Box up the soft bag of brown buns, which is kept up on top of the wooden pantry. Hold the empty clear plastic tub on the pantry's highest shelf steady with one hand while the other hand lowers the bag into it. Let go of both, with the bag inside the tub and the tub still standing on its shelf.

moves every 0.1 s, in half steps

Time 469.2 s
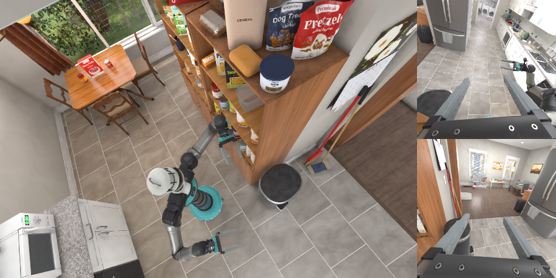C564 R489811236594523524525498403080e390848211 L492756333528547416419465453080e461788407

hold
R500498500 L500498500
R500490500e500490500 L500490500e500490500
R500478500e500478500 L500478500e500478500
R500466500e498466501 L500466500e498466501
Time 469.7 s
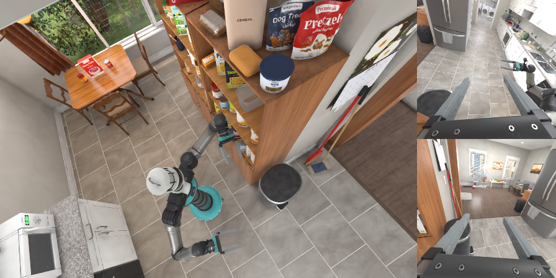C564 R489809236594523524525498403080e390845211 L492754333528547416419465453080e461786407

R500458500e500458500 L500458500e500458500
R500450500e503452497 L500450500e503452497
R500446500e507450494 L500446500e507450494
R500452500e503454497 L500452500e503454497
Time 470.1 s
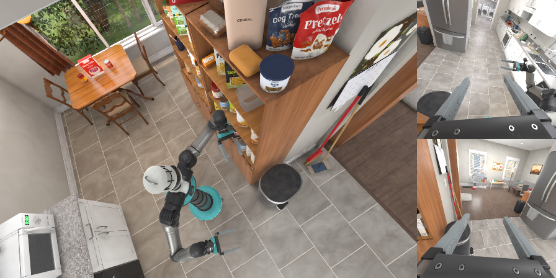C564 R489798236594523524526498403080e391835210 L492743333528547416419465453080e462776406

R500458500e500458500 L500458500e500458500
R500460500e500458500 L500460500e500458500
R500460500e498460501 L500460500e500460500
R500460500e500460500 L500460500e500460500
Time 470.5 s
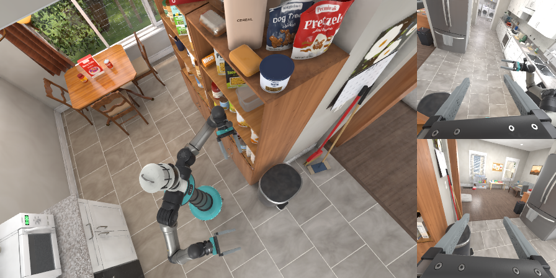C564 R489789236594523524526498403080e391826210 L492734333528547416419465453080e462767406

R500460500e501460502 L500460500e498460501
R500458500e500460500 L500458500e500458500
R500458500e500458500 L500458500e500458500
R500460500e498460501 L500460500e498460501
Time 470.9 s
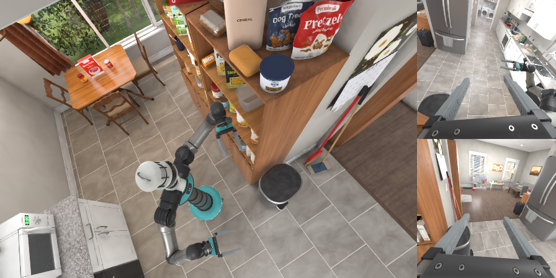C564 R489781236594523524526498403080e391817210 L492726333528547416419465453080e462758406

R500460500e499460502 L500462500e499460502
R500458500e500458500 L500458500e500458500
R500458500e500458500 L500458500e500458500
R500458500e500458500 L500458500e500458500
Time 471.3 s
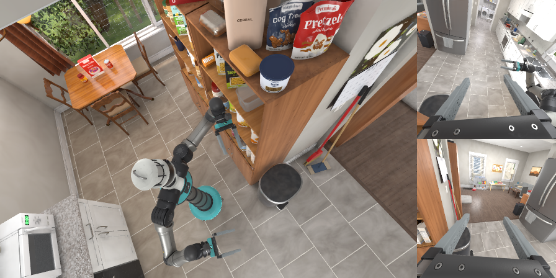C564 R489771236594523524525498403080e391808210 L492716333528548416419465453080e462749406

R500458500e500458500 L500458500e500458500
R500460500e498460501 L500460500e498460501
R500464500e499462502 L500462500e499462502
R500468500e495466505 L500468500e495466505
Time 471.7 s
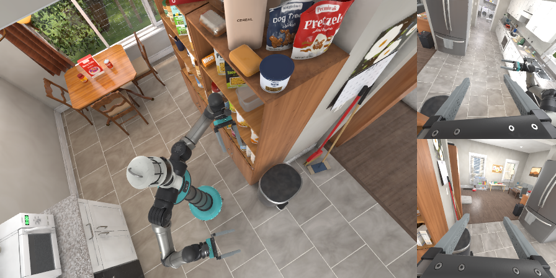C564 R489762236594523524526498403080e391800210 L492707333528548416419465453080e462740406

R500478500e494474508 L500478500e494474508
R500488500e495486505 L500488500e495486505
hold
hold
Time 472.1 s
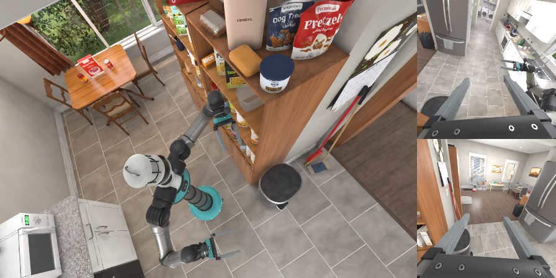C564 R489759236594523524525498403080e390796211 L492704333528547416419465453080e461737407

L506524538502484499496
L508546578504470499492
L506552600506464498500
L508550599506464498496
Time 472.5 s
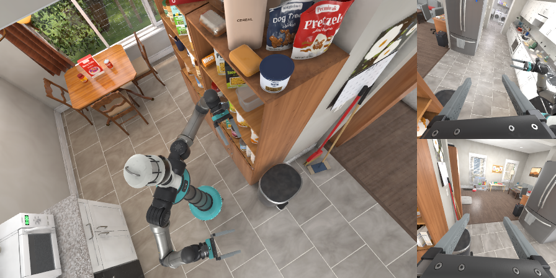C564 R489759236594523524526498403080e390796211 L494712346542549424428467439072e445740417

L511548594506464498500e360494541
L509544595508464500496e372494524
L503538598508464500500e393496510
L502534601508464500496e407498502
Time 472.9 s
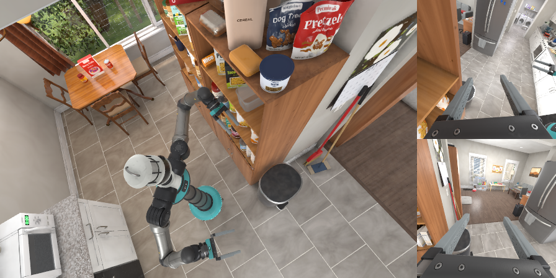C564 R489759236594523524526498403080e390796211 L495721367561552440447471420064e417739423

L499524599508464500500e427500497
L498516596509464502496e441500495
L499508591509462504500
L501500589509462504496
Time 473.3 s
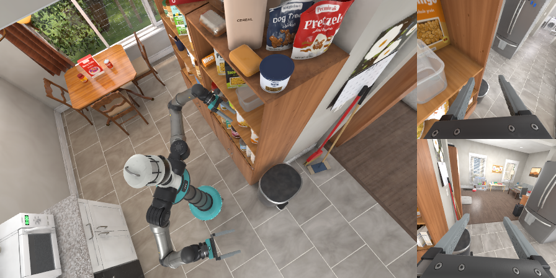C564 R489759236594523524526498403080e390796211 L495725385572555459467475409056e404738422

L504498586509464504500
L507496583507464502496
L509494582507464502500
L511492582507464504496
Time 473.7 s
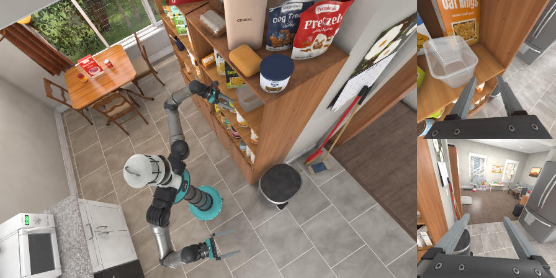C564 R489759236594523524525498403080e390796211 L497724405580559485497480402048e399734421

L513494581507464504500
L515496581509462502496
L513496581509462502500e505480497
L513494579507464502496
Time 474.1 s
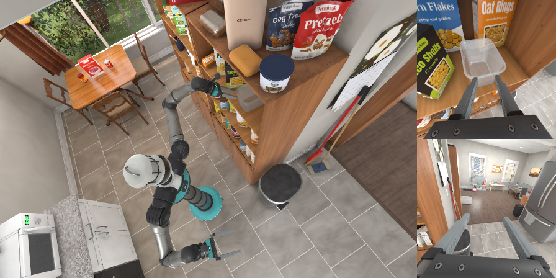C564 R489759236594523524525498403080e390796211 L500723423579561510524486404040e400729420

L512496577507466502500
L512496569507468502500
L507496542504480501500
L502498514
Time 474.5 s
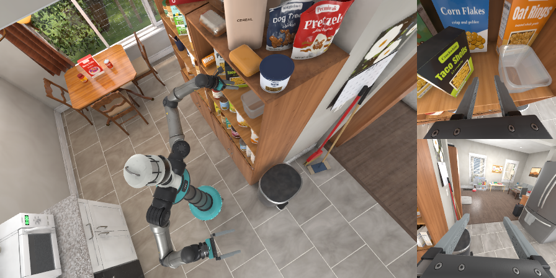C564 R489759236594523524525498403080e390796211 L502722436573562529543490410036e403724419

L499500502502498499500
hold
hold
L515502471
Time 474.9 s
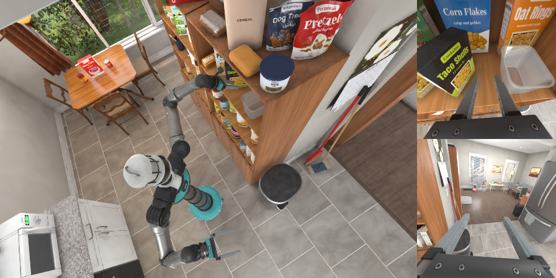C564 R489759236594523524525498403080e390796211 L502722437573561530544491411036e403724419

L529502445
L537504436500502500500
L537508445
L535516470
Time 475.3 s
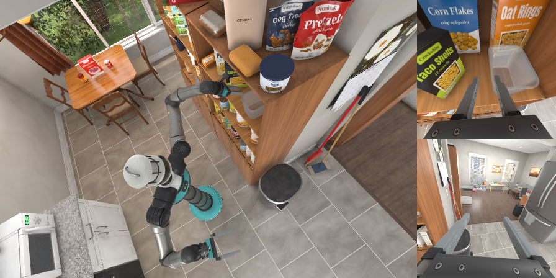C564 R489759236594523524525498403080e390796211 L508723426573561529543491410036e408721419

L533526491
L528538505
L524544506
L516536506
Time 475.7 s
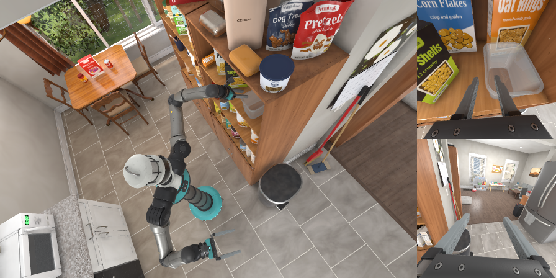C564 R489759236594523524525498403080e390796211 L515730424573561529543490410036e411723420

L507522502
L500508500
L498502501
hold
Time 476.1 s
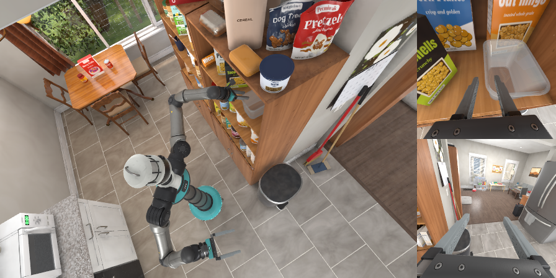C564 R489759236594523524525498403080e390796211 L516734425574561529543490410036e411724420

L500500500500500500491
hold
L500500500500500500491
L500500500500500500491
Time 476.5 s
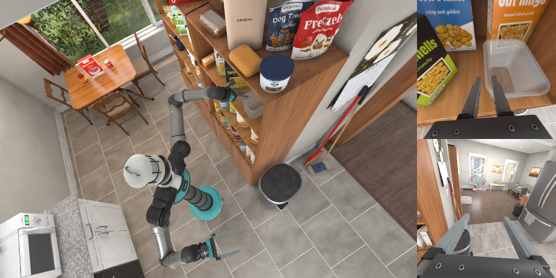C564 R489759236594523524525498403080e390796211 L516734425574561529543490410022e411724420

L500500500500500500491
L500500500500500500492
L500500500500500500494
hold
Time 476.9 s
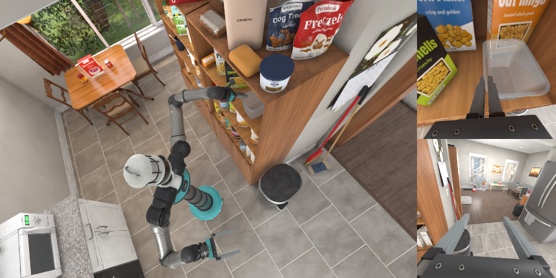C564 R489759236594523524525498403080e390796211 L516734425574561529543490410006e411724420

L500500500500500500497
hold
hold
L498500499500498500500
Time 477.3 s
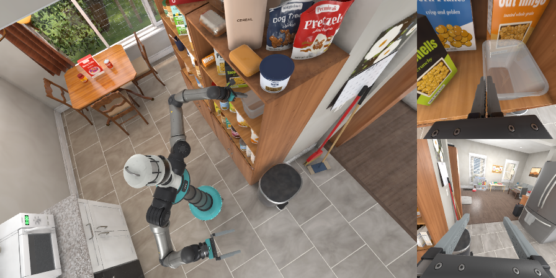C564 R489759236594523524525498403080e390796211 L516734425574561529543490410002e411724420

L496500493500496500500
L490500484500492500500
L486500477500490500500
L482500472500486500500
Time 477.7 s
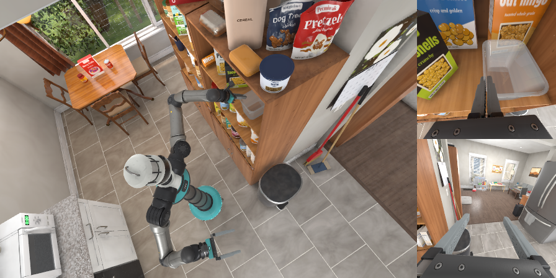C564 R489759236594523524525498403080e390796211 L515734422572561532547490412002e411722419

L481500468500484500500
L478498464500482500500
L478498462500482500500
L478498462500482500500
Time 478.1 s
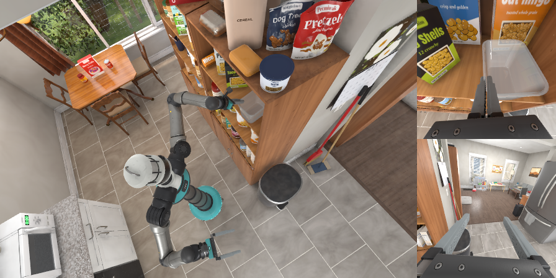C564 R489759236594523524525498403080e390796211 L510734414567561542559490420002e412718418

L478498464500484500500
L481498468500486500500
L485500473500488500500
L489500482500492500500
